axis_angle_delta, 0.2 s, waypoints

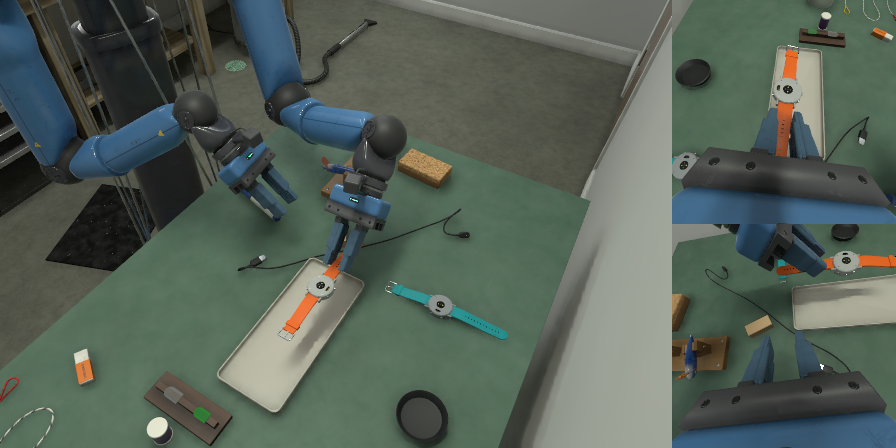R 420 65 117, 64 33 -69, 46 -89 0, 32. L 584 67 108, 29 -66 -69, -94 -33 -9, 21. Base. Camera 989 -245 765, -54 41 -74, 61 80 0

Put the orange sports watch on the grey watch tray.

right position: 0.0 0.0 0.0; rotation: -0.58 0.35 -0.74 0.2
left position: -0.2 -3.6 -2.6; rotation: -0.56 0.76 0.33 4.6; gripper: 1.5
